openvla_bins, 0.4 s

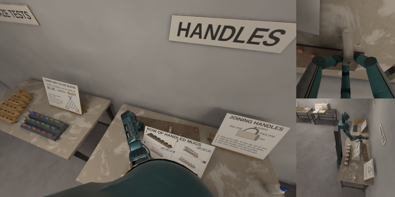R -80 252 867, -3 44 90, -86 -47 21, 8, tips 0 -12 151, 10 6 152, -11 7 152. Base. Head 18 48. Camera 893, 0 -67 -74

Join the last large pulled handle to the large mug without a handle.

100 161 90 128 73 58 0 128 128 128 128 129 128 128 128 128 128 128 128 128 128
